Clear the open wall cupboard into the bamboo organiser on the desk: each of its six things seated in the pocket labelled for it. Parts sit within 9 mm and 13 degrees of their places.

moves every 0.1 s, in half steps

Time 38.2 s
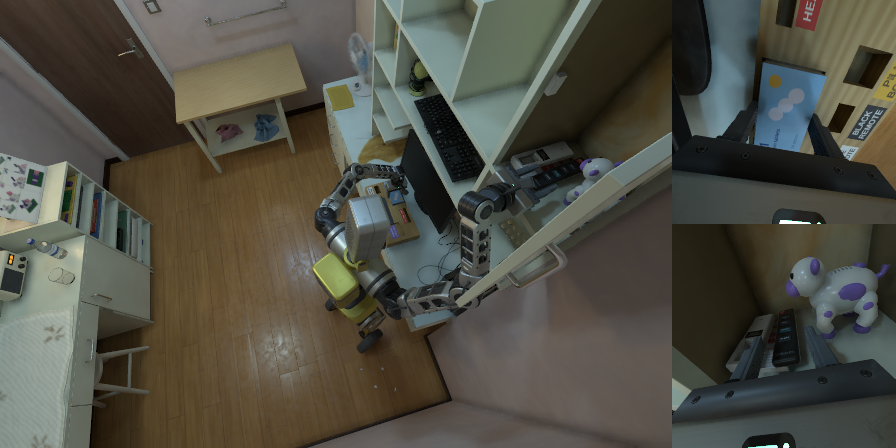C564 R619672364589514543543503410057e578728308 L555895490500600500403500475068e499803466

R499498502495498498500
R500500500
hold
hold
hold
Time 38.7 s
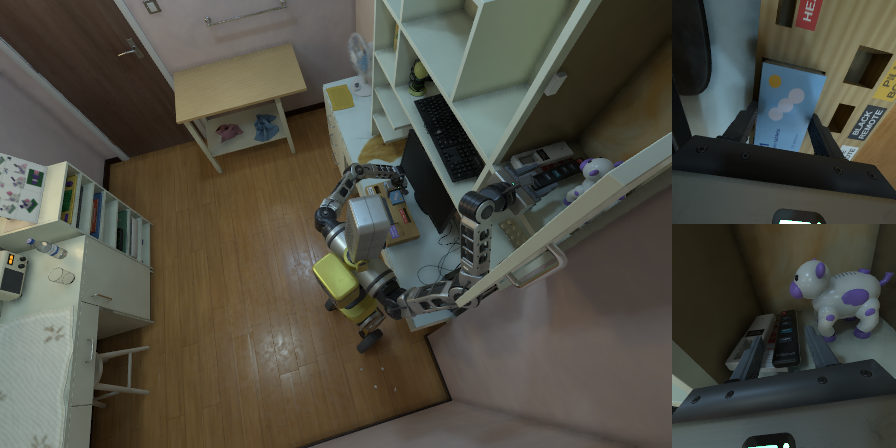C564 R619672364589514544544500410057e578728308 L555895490500600500403500475068e499803466

R498508499500508500500
R498514499500516500500
R499518502500512500500
R499520502
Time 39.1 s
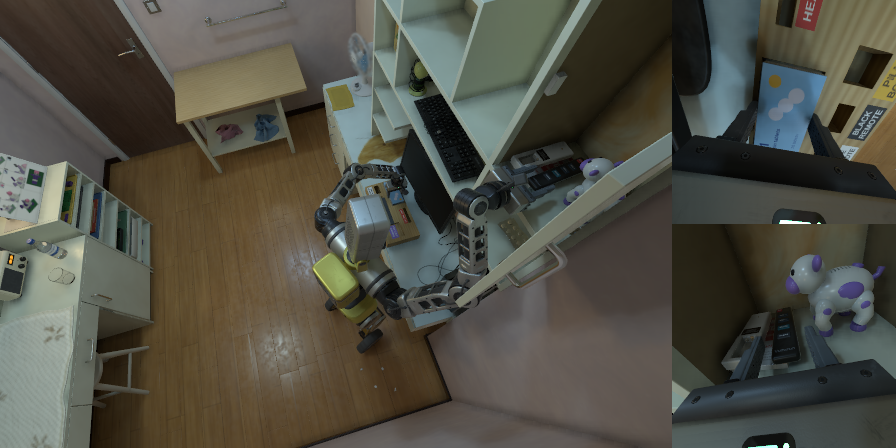C564 R619674364592514537538500407057e578729308 L555895490500600500403500475068e499803466

R501522498
R501522498
hold
hold
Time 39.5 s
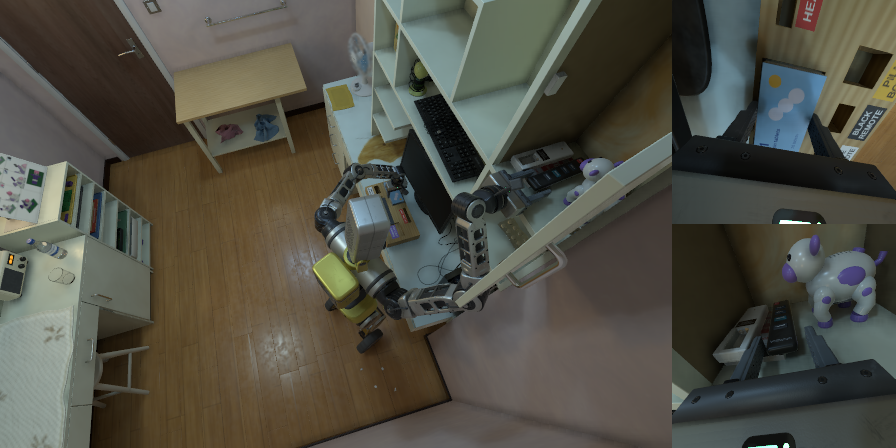C564 R619678364592514537537500407057e581731306 L555895490500600500403500475068e499803466

hold
R498500499500500500476 L500500500500500500512
hold
R500500500
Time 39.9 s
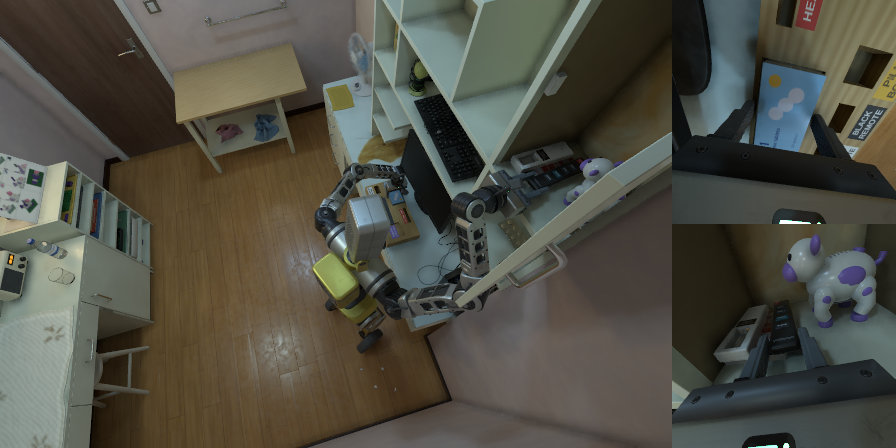C564 R619678364592514537537500407040e581731306 L555895490500600500403500475080e499803466

hold
R493496497 L500480500
R477486492500500500490 L500442500
R452480481 L497412492498496504500
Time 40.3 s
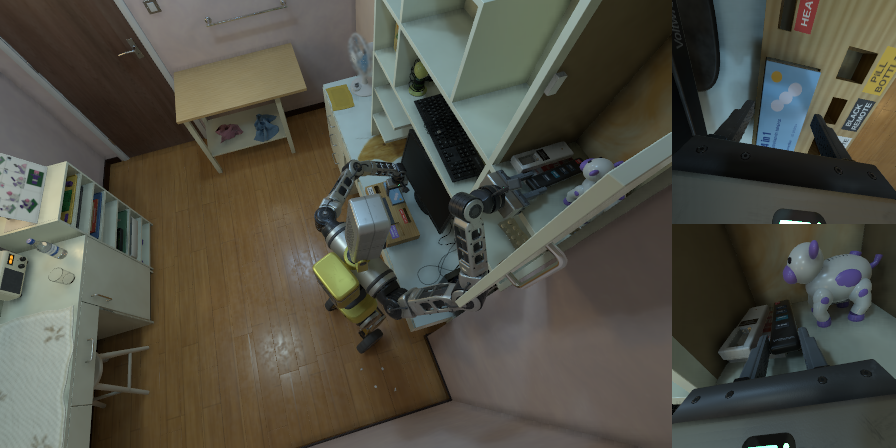C564 R615677363592514537537500407040e579730306 L555886490499600500403499474080e497799467

R425484466502498496500 L492402474492490507500
R417490452504492491500 L489404456489484510500
R419496442507486485500 L485410441485478515500e489446504
R426500436506482481500 L483416431481474518500e491452500
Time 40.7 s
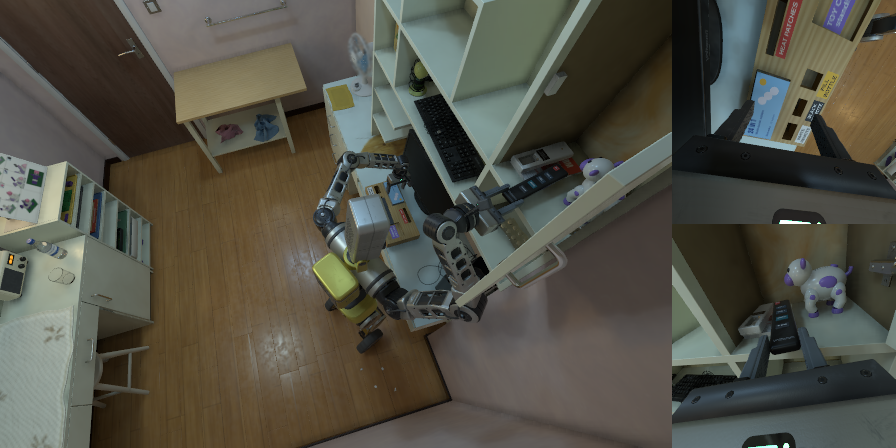C564 R597675352590505544544500410040e577729298 L553865480491599490408488462080e492786469

R430500436508478477500 L483420431478472519500e492460499
R432506447506476476500 L483422431478472519500
R433518463500476476500 L483422431480472520500
R436530487494476475500 L483420431478472519495
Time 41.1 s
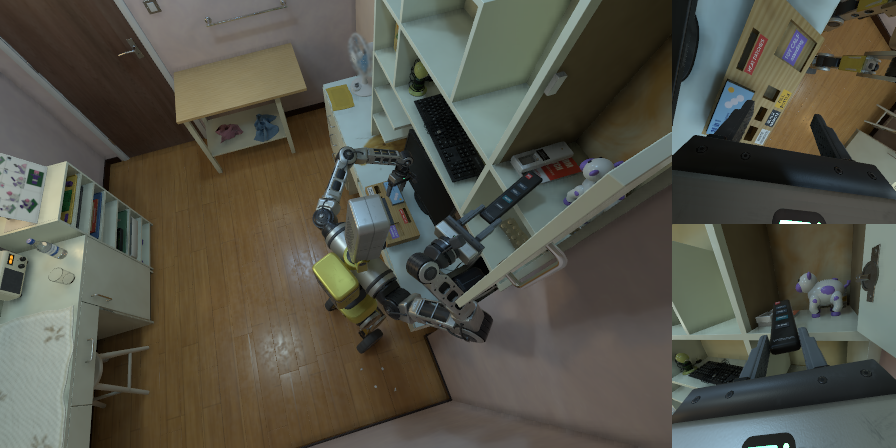C564 R582678341579488560559492420040e580736286 L549848464482594472422469446080e490778469

R438540505489478475500e511526470 L483416431478472519500
R441546524484480477500e510522478 L485414432478472519500
R444552536479480478500 L485412432481474518500
R451556546479482479500 L485410432481474518495e486468496
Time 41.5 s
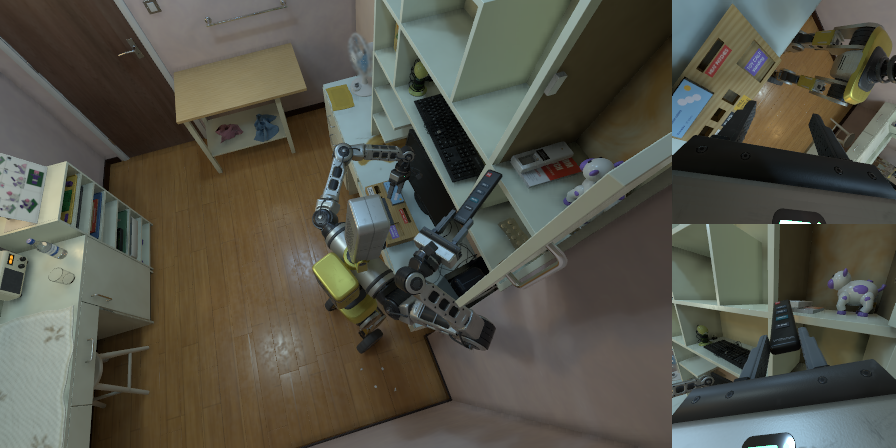C564 R569689347566484573568471433040e583741281 L545828449477586454439451438070e487772469

R455556548476482480500 L486410433478474519500e485470495
R461556544476484480500 L486408434478474519497e485472495
R464554536477484479500 L487406435478472519500e483472494
R470550528477484479500 L487406435478472519497e481472494
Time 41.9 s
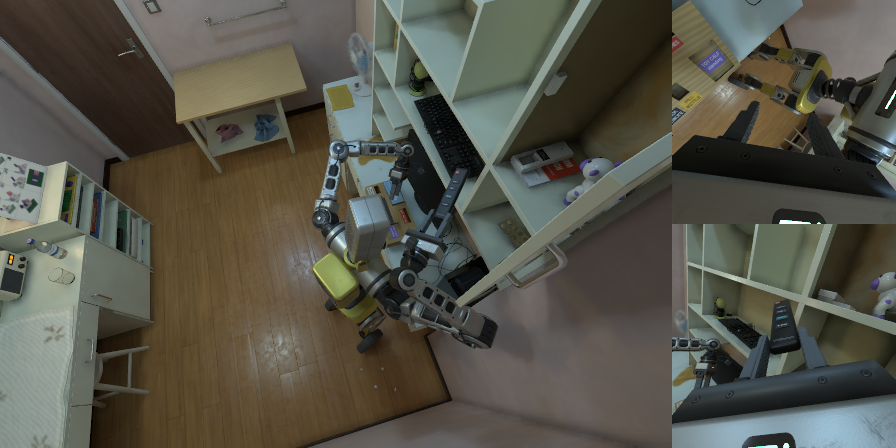C564 R560701356554489584569448449040e585743282 L542807434477574436461433437064e483765468

R476546520477486479500 L489406436478474519500
R482542512475486478500 L492404439480474520497
R488538503475486478500 L495402443480474520500
R494534493477488479500 L500402445478474519500
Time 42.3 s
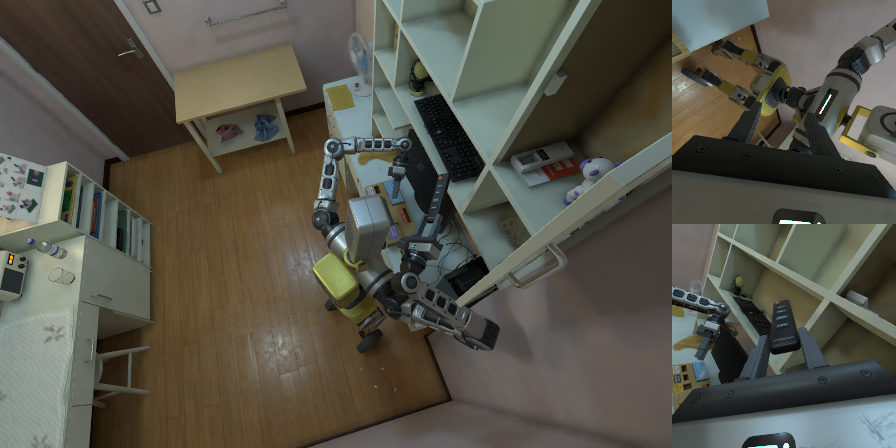C564 R556710358543497590563429468040e588747281 L540785421482560422484420442061e479759466

R500530485476488476500 L505402450478476519500e490472489
R505526485476488476500 L509400456478476521500e496468485
R506526487478488477500 L516400459478476521500e502474486
R505524504479490479500 L524400467478478521497e511478485
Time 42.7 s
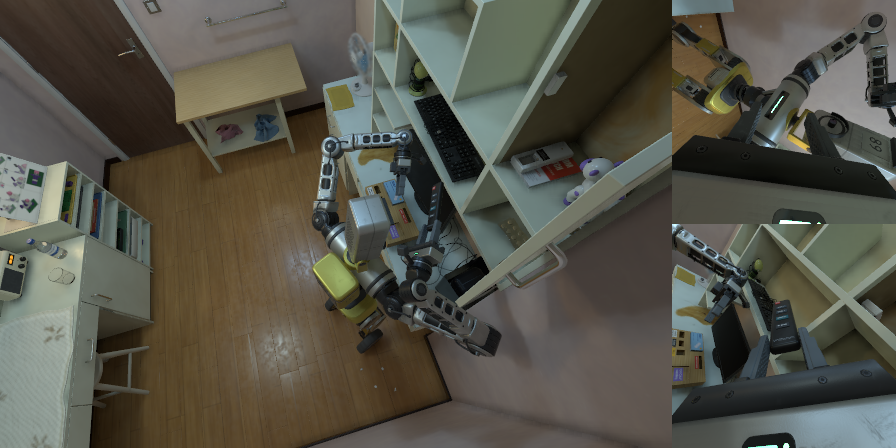C564 R557716355536506593552416485040e591753277 L542766412488546412504411454061e478753463

R503518528481492483500 L532398477477480522500e519476482
R500510533488494488500 L540400485475480522500e527476479
R501504518 L548402491475480522500
L554400491474482523500
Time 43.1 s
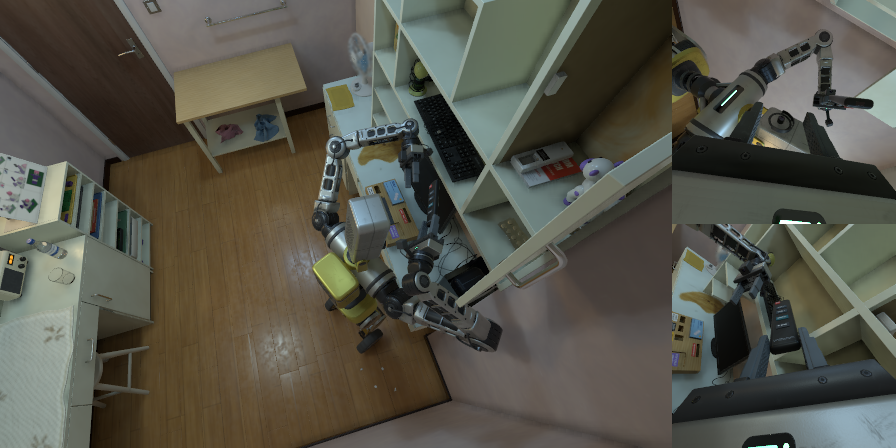C564 R557719361532512594545411496040e592753280 L551743408496528404525407472058e484748459

R499498497500500500500 L558400489474482523500
L556410479478484521500
L549426463481486518500
R500500500 L536450464486490511500e520482474
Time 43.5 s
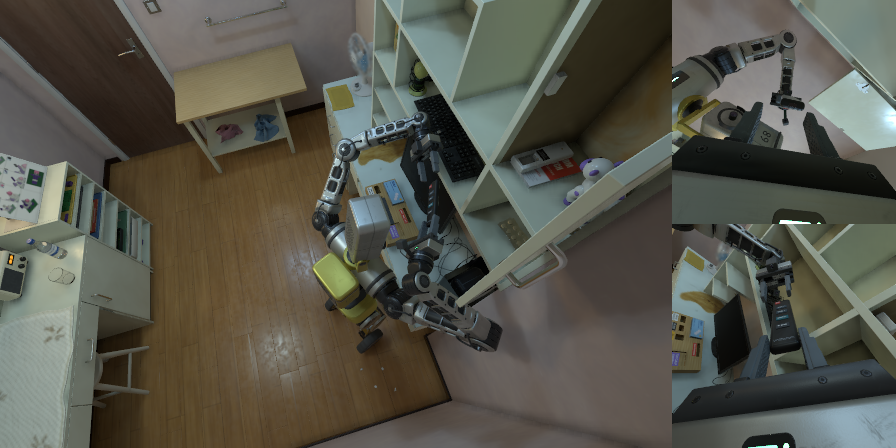C564 R557718360532512594545411496040e592752281 L564722402505510401544410493058e494744452

L515478481493494506500
hold
hold
hold
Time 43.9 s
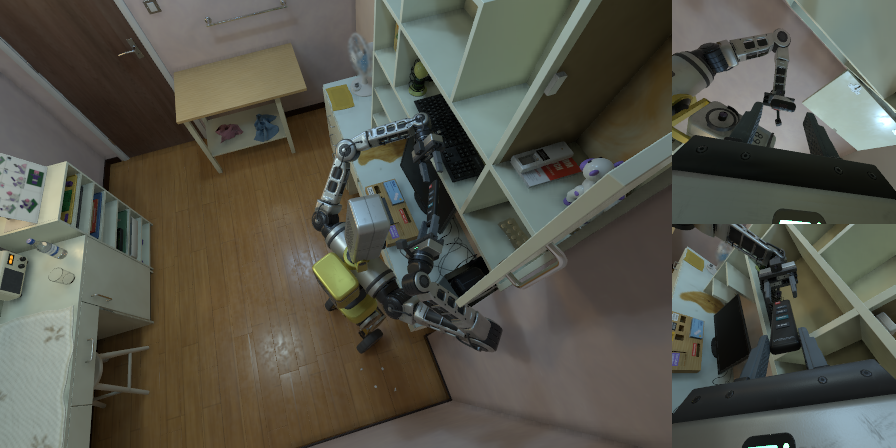C564 R557719360532512594545411496040e592752280 L565721400507508401545411496058e494743451

hold
L502504472498500499500
L502506446497500501500
L503504444
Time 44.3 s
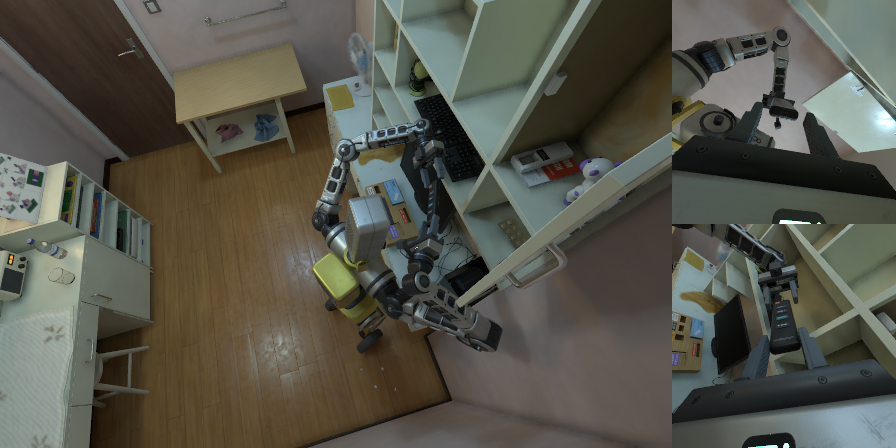C564 R557719360532512594545411496040e592752280 L565721393507507400545411497058e494742450

L503504460
L502504481
L500500496
hold
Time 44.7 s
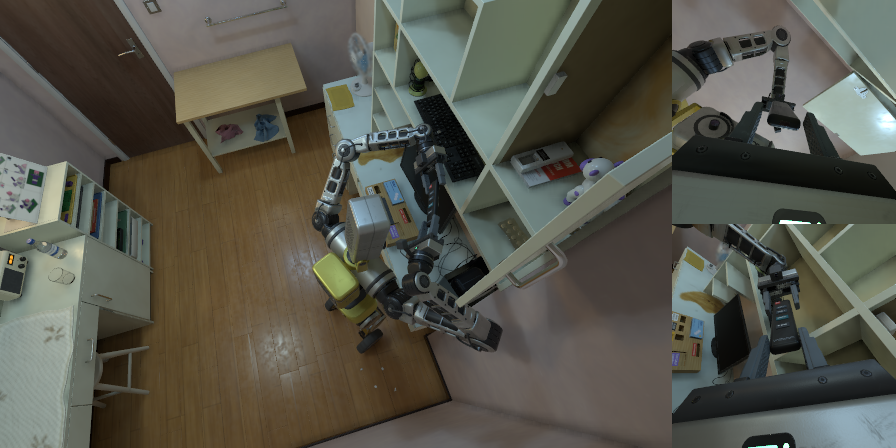C564 R557719360532512594545411496040e592752280 L565722389507507400545411497058e494742450

L500500500499500502475
hold
hold
hold
R500500500500500500515
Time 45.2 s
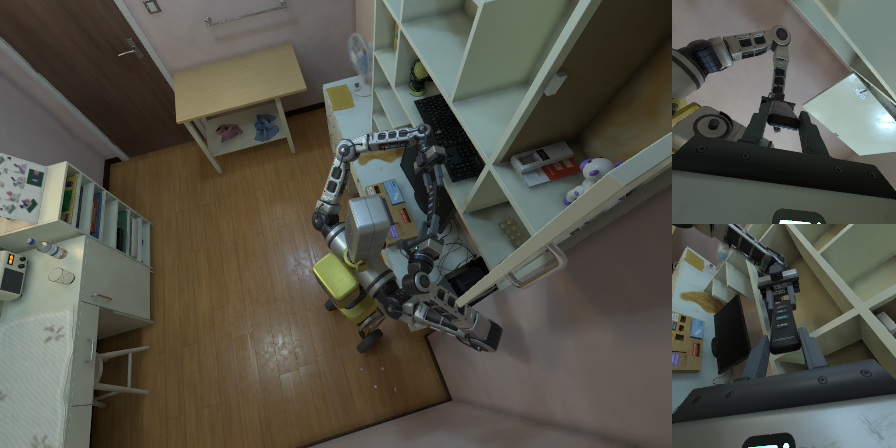C564 R557719360532512594545411496040e592752280 L565722389507507400546411497041e494742450

hold
L500500500
hold
R498498495 L499500502
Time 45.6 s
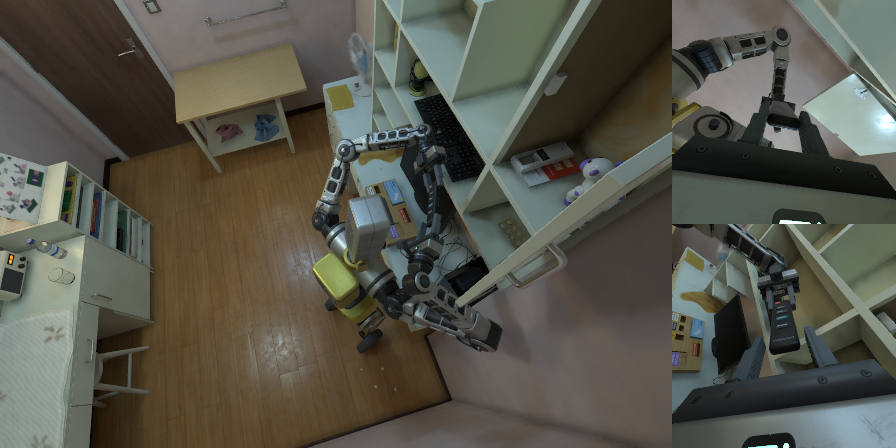C564 R557719360532512594545411496055e592752280 L565722389507507400546411497041e494742450

R487494461 L491508520502502496500
R478488433502502501500 L479520541507506494500
R487472446507506508500 L459542552515512491500
R504456476513512515500 L444562556521516487500e470512524
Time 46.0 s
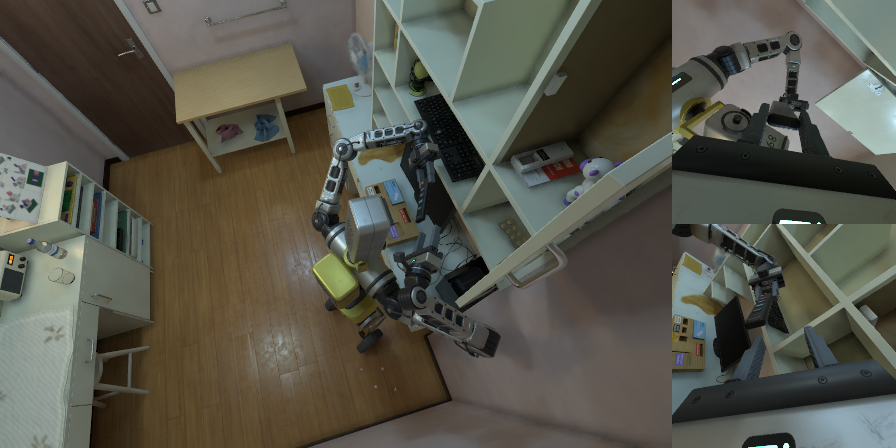C564 R555714349535510593548413491055e590752277 L559729398501515401540410487041e491744453

R518446508515516520500 L440574556524518486500e463512525
R527442528518518523500 L438578551524520485500e463514525
R533442534520518524500 L440582550527518484500e462516522
R535442535521520522496 L445584550529516484500e460516521
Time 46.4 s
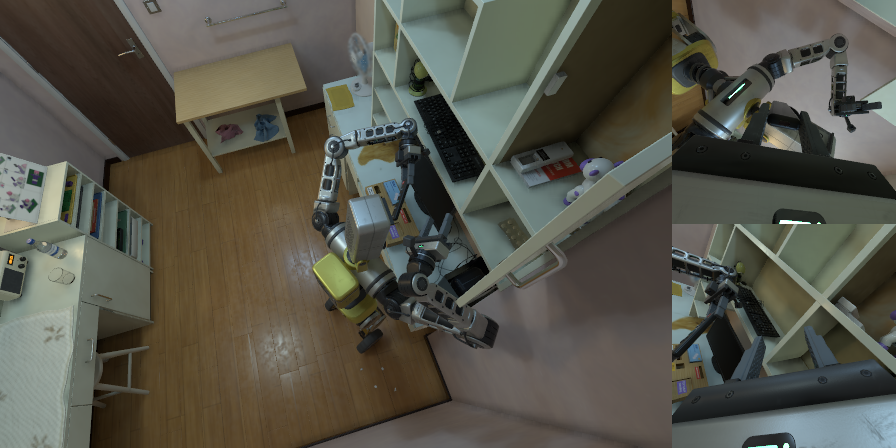C564 R561701355546505589560425473055e587745282 L545747410491535407526410464041e482747459

R537444534521520522500 L452584553529514484500e461516520
R540444533521518522492 L457586557531510485500
R547444532521518522500 L465588559531506485500
R552446530521518521497 L468588560531506485500
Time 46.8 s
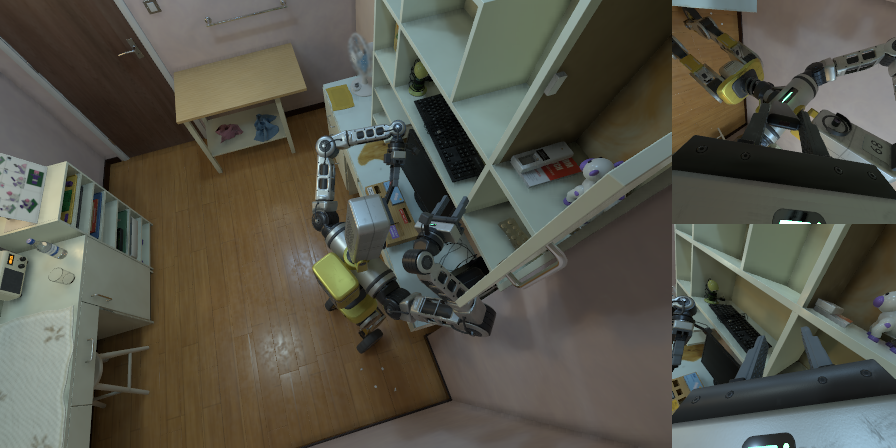C564 R571688363558501581567442453044e584738289 L536766422490557418513419442041e473751463

R558446526521518521500 L474590563533504486500
R564446522521518521496 L478590564533500484500e458520512
R569450518524520520500 L484588565533498484500e457520509
R568454515524520520497 L486586566533498484500e459524508
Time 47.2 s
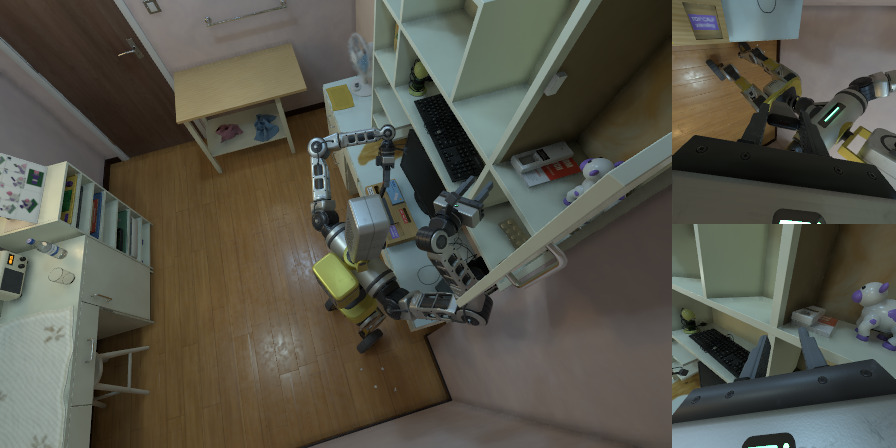C564 R585677367570498572566463435037e582734296 L532787437498576436504436424041e463757466

R560462512522518519500 L489588568533496486500e461526509
R551470510522520519496 L491588568533494486500e462526507
R538478508522520519500 L496588568533494486500
R529484504522520519500 L499586570532492488500
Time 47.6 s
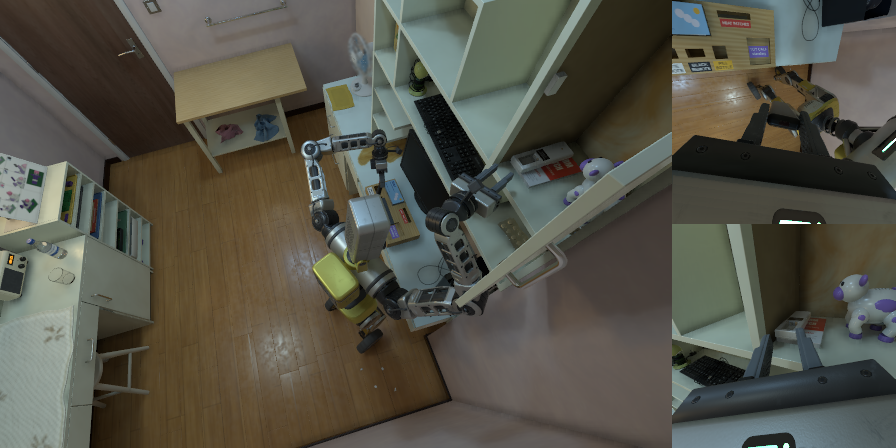C564 R596671370580498560559485421033e579730302 L530807452510590457501456410041e455763468

R523488502521520521500 L504586570532488488500
R519492502521520521500 L506586569532484488500
R510498502521520521500 L512582567529482489500
R506500501521520521500 L518580567528480491500e492534507
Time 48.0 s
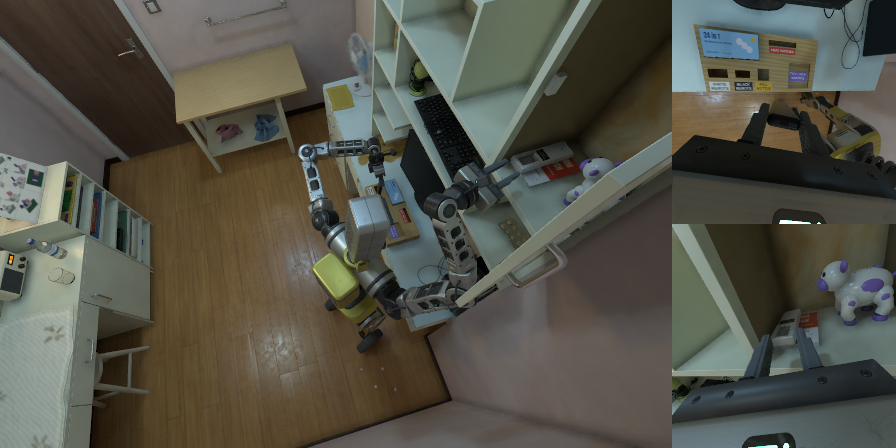C564 R599670370588503547547508412033e575727308 L532826468521596481510478403041e449770469

R509502500520520520500 L520584564528480491500e496540509
R511504500520520520500 L520586562526480492500
R514506504521520521500 L519588555523480493500
R522506505522520519500 L517590545519484493500e516534509
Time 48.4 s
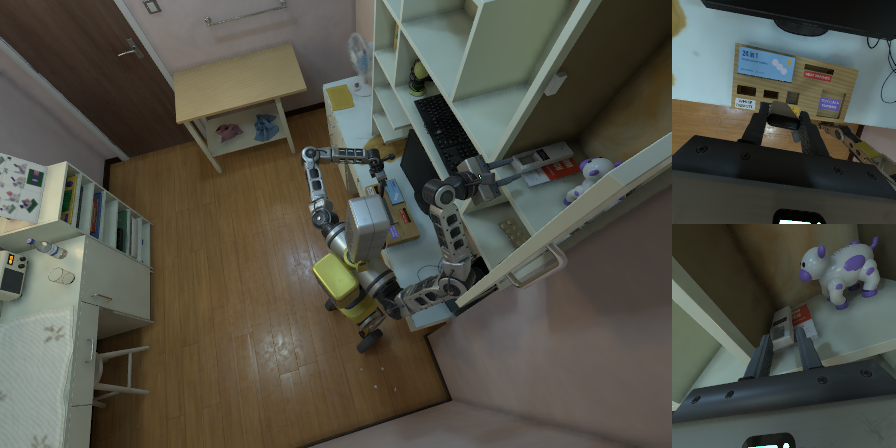C564 R602670370593511534530528409033e570724314 L537845480528596503523496403041e450777471

R539506511517516516500 L510584531513490495490
R550508516510510511500 L505570518508494497500
R535504509506506505500 L504538506503496499500
L502510501
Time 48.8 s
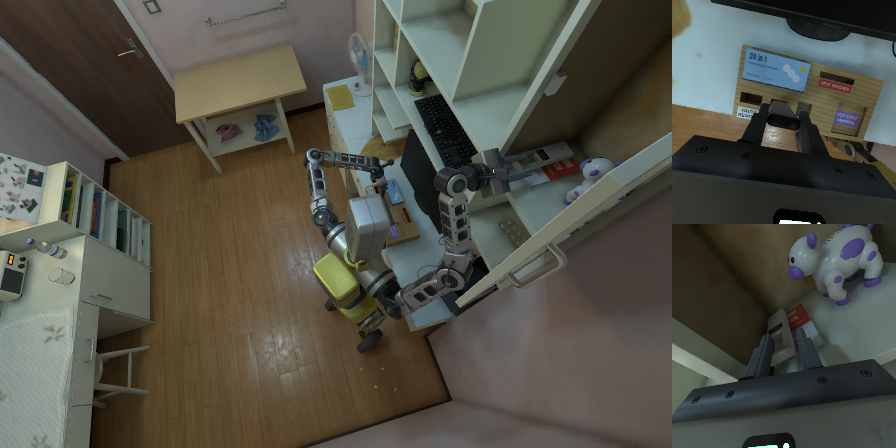C564 R610672373595515528521537410033e569724320 L538858484530595508527500404041e453782472

hold
hold
L500500500
hold
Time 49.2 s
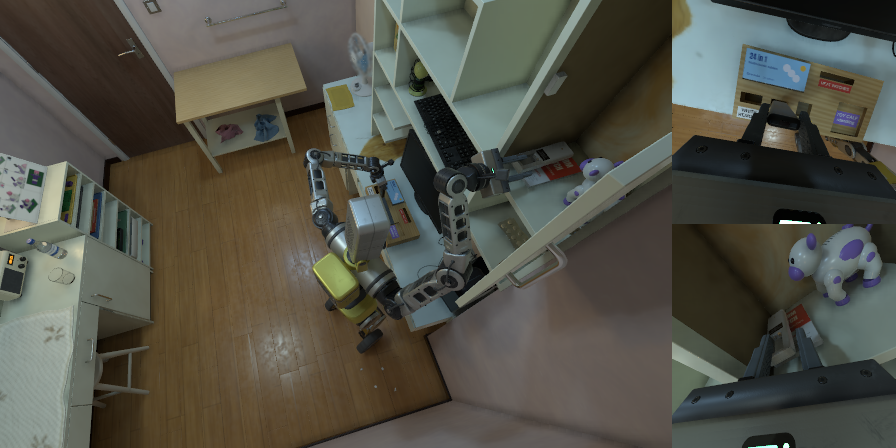C564 R610671373595515528521537410033e569724320 L538858484530595508527500404041e453782472

hold
hold
R513512506499498502500 L500508500
R522522510 L500516500
R518522508 L500518500
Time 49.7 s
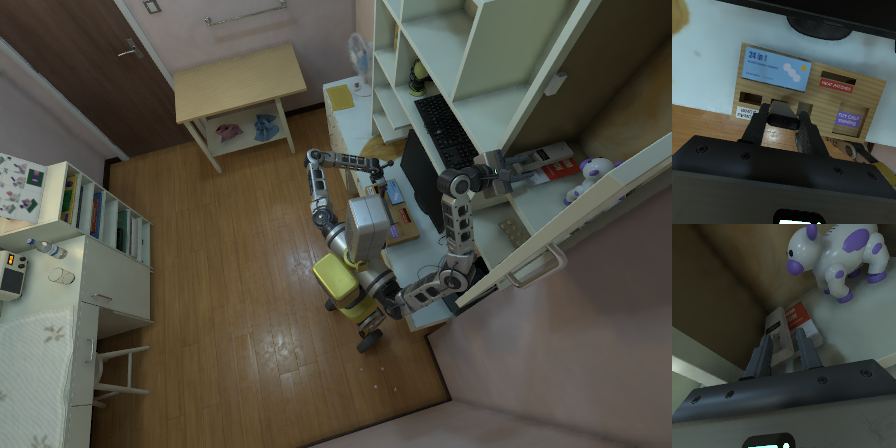C564 R613674374594516529522537410033e572725319 L538860484530595508527500404041e454783472

R505516502 L500520500
R502508495500496500500 L498524499
R505504489500492500500 L498528499e505518502
R509504484499492502500 L500532500
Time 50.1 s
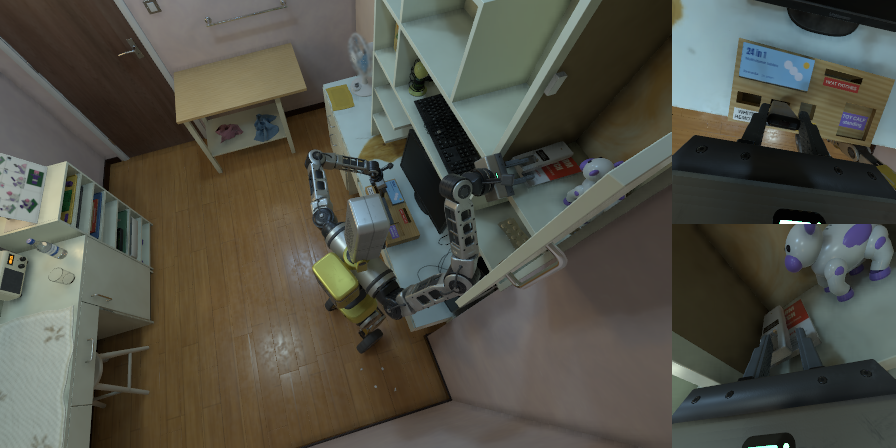C564 R613676373593515533525537411034e575727316 L537866484530595508527500404041e455785473

R511502485499494502500 L500534500
R511502485499492502500 L502528501
R510502487497492501500 L500520500
R508492493496496498500 L501510498
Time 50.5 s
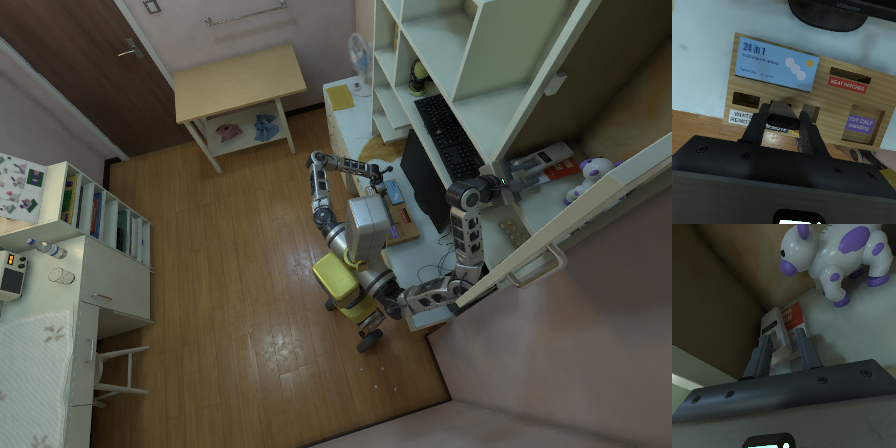C564 R615676370591516538530537412033e577728313 L538871484530595508527500404041e456788473

R504484502493496497510
R499484513484492493500
R499490517477490488513
R501494518473490486500
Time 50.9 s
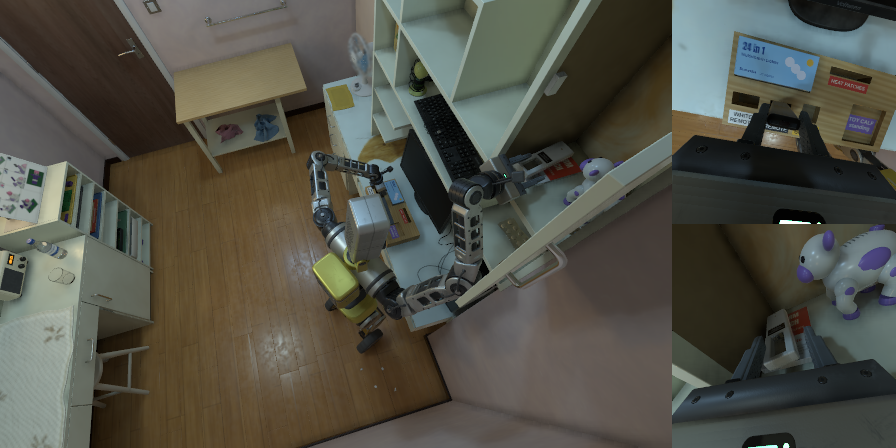C564 R616673373590515541537522410054e576727315 L538872484530595508527500404041e457788473

R503496517473488486511 L500498500
R501494518473488486500
R502496516475490487500
R500496511486494492500
